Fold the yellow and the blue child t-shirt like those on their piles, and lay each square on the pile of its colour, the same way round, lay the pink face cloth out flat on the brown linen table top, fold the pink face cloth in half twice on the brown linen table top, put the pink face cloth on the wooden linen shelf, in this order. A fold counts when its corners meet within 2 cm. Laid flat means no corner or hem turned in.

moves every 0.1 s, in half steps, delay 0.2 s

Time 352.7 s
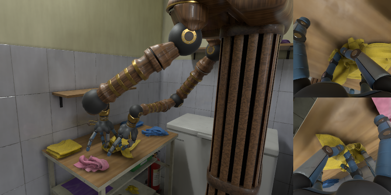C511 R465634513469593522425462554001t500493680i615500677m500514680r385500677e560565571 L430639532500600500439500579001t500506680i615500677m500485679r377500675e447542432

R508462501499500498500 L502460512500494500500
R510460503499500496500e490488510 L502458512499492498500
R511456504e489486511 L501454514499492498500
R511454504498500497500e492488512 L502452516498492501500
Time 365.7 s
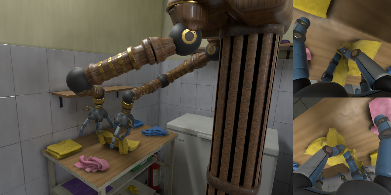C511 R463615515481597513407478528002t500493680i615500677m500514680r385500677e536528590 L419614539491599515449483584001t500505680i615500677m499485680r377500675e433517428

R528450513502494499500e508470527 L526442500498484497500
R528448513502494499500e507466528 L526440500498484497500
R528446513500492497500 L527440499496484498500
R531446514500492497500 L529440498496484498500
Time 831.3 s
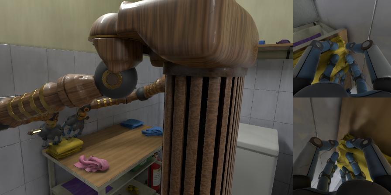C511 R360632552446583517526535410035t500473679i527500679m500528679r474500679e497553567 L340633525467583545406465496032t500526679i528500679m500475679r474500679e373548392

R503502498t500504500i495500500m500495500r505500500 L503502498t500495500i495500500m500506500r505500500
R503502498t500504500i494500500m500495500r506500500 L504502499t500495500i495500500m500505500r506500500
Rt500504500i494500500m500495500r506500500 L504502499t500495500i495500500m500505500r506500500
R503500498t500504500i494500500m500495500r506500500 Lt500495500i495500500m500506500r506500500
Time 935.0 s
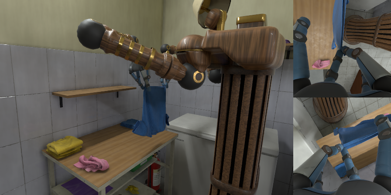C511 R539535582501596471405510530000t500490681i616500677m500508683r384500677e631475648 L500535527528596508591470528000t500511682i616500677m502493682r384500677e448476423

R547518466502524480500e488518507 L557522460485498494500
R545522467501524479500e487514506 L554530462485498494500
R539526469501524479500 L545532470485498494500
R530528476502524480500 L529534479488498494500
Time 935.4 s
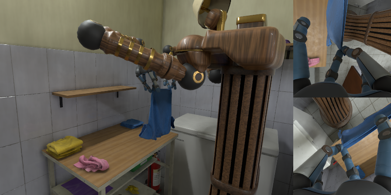C511 R549540574510595472415523547000t500490681i616500677m500508683r384500677e630476649 L511540519532595498590470533000t500511682i616500677m502493682r384500677e448475425

R520532484501522482500e480510503 L516538488492500496500
R511536489502520486500e478538515 L508544491494500499500
R505542493504518492500e484532512 L505550496498500501500
R505550496506518495500 L506556498500500503500
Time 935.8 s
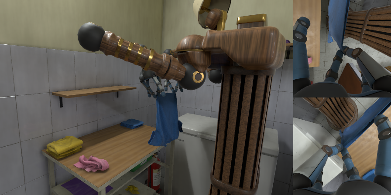C511 R554547570518594471428533561000t500490681i616500677m500508683r384500677e628478650 L516549516534593491589471536000t500511682i616500677m502493682r384500677e446477429

R505558496506518495500 L505562496501500504500
R505566496505518496500 L503566495
R505570496506518498500 L503568495
R503574498508516497500e481514505 L503570498500500503500
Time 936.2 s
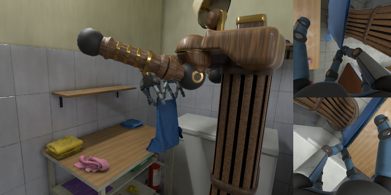C511 R555560570518594472439534572000t500490681i616500677m500508683r384500677e625481651 L517563516533594491589472536000t500511682i616500677m501494682r384500677e444483432

R503574498508516497500e475514504 L503570498501500504500
R502574499506518498500e478520505 L500568497
R502570499506516498500 L503566498502500503500
R502566499506516498500 L502562496501500504500
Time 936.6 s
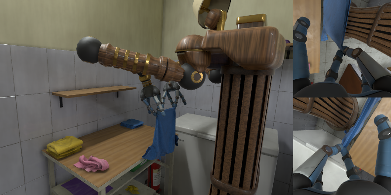C511 R555577570518595473450532581000t500490681i616500677m500508683r384500677e621485652 L517579516532594491589473536000t500511682i616500677m502493682r384500677e442490435

R502562499507514499500 L500558497502500506500
R502560499507512502500 L500556500504500505500e496522514
R500556500507512502500 L500552500505500506500
R497554500507512502500e480522503 L497550500503500508500
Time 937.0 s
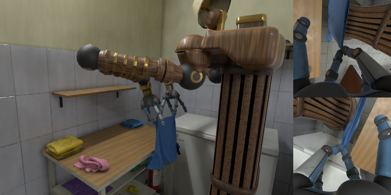C511 R555592570517596476460529587000t500490681i616500677m500508683r384500677e616491653 L517593516529595492590475535000t500511682i616500677m502493682r384500677e440496439

R496552501508510504500e480522503 L496550501502500506500
R495548504507508505500e487526503 L494548502504498505500
R495546504505508503500e487528503 L494544502505498506500
R495544504505510503500e484530500 L497542502
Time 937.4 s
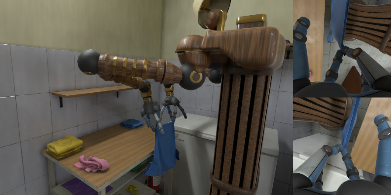C511 R554604571513597479466525591000t500490681i616500677m500508683r384500677e613497654 L516605516525597494591479535000t500511682i616500677m502493682r384500677e439502442

R495542504505508503500e484528500 L497540502502500506500
R495540504504508502500 L496538501502500506500
R495536504504508502500 L496534501
R496532501504506502500 L496530501502500503500
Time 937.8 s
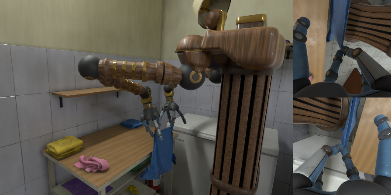C511 R552614572511598481472521594000t500490681i616500677m500508683r384500677e610503654 L514614517522598495592481535000t500511682i616500677m502493682r384500677e439507445

R496526501504506502500 L496526501504500505500
R498514501 L498516501
R502504499
hold
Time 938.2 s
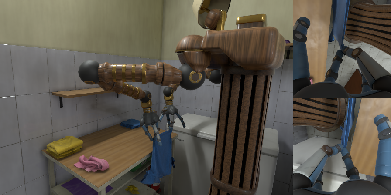C511 R551620573509598482476519595000t500490681i616500677m500508683r384500677e609508654 L513620518520598497592483535000t500511682i616500677m501493682r384500677e439512446

hold
hold
L500498497
hold
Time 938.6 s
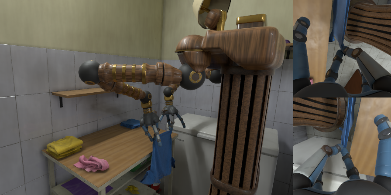C511 R551620573509598483476519595000t500490681i616500677m500508683r384500677e609508654 L513620518520598497592483535000t500511682i616500677m501493682r384500677e439512446

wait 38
R500500500 L500500497
R495506504503500500500 L494506502
R489514509 L488514507500500503500
R483518511503500500500 L483518511e500504513
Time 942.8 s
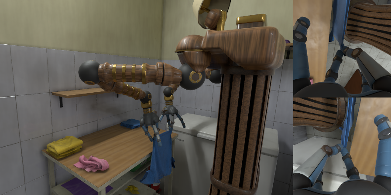C511 R551620573509598483476519595000t500490681i616500677m500508683r384500677e608508654 L513620518520598497592483535000t500511682i616500677m501493682r384500677e439512446

R480520513503500500500 L481520515500500503500e500504516
R478520515504500502500 L480522516500500503500
R477522516506500501500e475508497 L477522516500500503500
R475522517e473510495 L475522517501500504500
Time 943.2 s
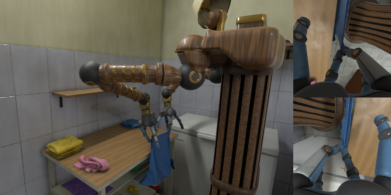C511 R547625576509598485476517595000t500490681i616500677m500508683r384500677e605511654 L509625521518598496592484535000t500511682i616500677m501493683r384500677e439513449

R472522520504500502500e476512496 L472524520499500506500
R471522521504500502500e475510497 L471524521499500506500
R469518522506500501500 L469520522501500504500
R467516523506500501500 L466516524501500504500
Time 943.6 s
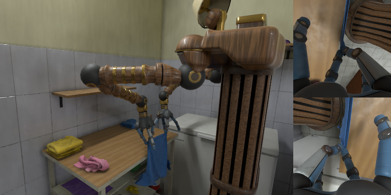C511 R540630580508599488475514596000t500490681i616500677m500508683r384500677e600513653 L503630526515599495593487535000t500510682i616500677m501493682r384500677e439516452

R466512522504500502500 L463512524499500506500
R466510524504500502500 L466512524501500504500e501498517
R464510526504500502500 L466510524501500504500
R464510526504500502500 L464508526
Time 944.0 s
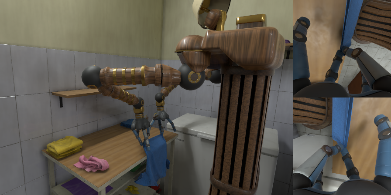C511 R533634586508599490475511596000t500490681i616500677m500508683r384500677e596515652 L495634531512599495593490535000t500511682i616500677m502493682r384500677e439517455

R464508526504500502500e477506493 L463508527501500504500
R463508524e478502495 L461510525
R465506523504500502500e477506493 L463508524502500503500
R466506524e481504495 L466506524501500504500
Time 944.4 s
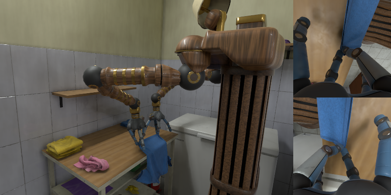C511 R524636592507599493475509596000t500490681i616500677m500508683r384500677e592516651 L486636538510599495593492535000t500511682i616500677m502493682r384500677e440517458

R466504524 L466504524
R467504523502500503500 L467504523
R471502521504500502500 L469502522502500503500
R472500520 L472502520e502498516
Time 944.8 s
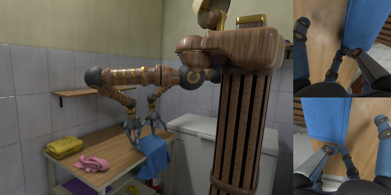C511 R516638597507600494475507597000t500490681i616500677m500508683r384500677e588517650 L478638543508600495594494535000t500511682i616500677m502493682r384500677e440519461

R474498518502500503500 L474500518501500504500e503498520
R477498516502500503500 L475498517
R482500512 L483500514
R489500506 L489500506
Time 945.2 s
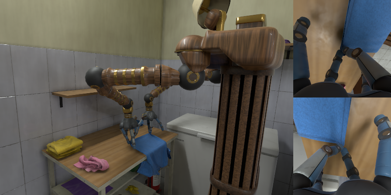C511 R510638602506600496475505597000t500490681i616500677m500508683r384500677e586517649 L472639548506600496594496535000t500511682i616500677m502493682r384500677e441518464

L497498500
R502498499
hold
R502498499
